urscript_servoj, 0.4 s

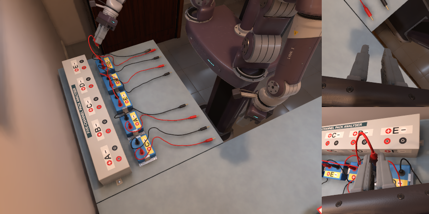R joints 30 3 75 64 -95 -40 -111, 532 -300 205, 69 33 -64, 27 -94 -20, 11. L joints 62 -7 33 136 -158 -25 -134, 177 335 199, 11 -13 -99, -77 -64 0, 25. Torso joints 796. Base. Camera 613 550 870, -24 -49 -84, -90 43 0
servoj([0.5303, 0.0485, 1.3056, 1.1130, -1.6654, -0.6954, -1.9419]) # right
rq_move(225) # right
servoj([1.0890, -0.1287, 0.5756, 2.3652, -2.7523, -0.4290, -2.3313]) # left
rq_move(187) # left
set_torso([0.796])
set_base([0.000, 0.000, 0.0000])

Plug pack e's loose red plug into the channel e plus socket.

servoj([0.4697, -0.0028, 1.5330, 0.9790, -1.2443, -0.5765, -2.3870]) # right
rq_move(255) # right
servoj([1.0884, -0.1282, 0.5730, 2.3667, -2.7539, -0.4306, -2.3294]) # left
set_base([0.000, 0.000, 0.0001])
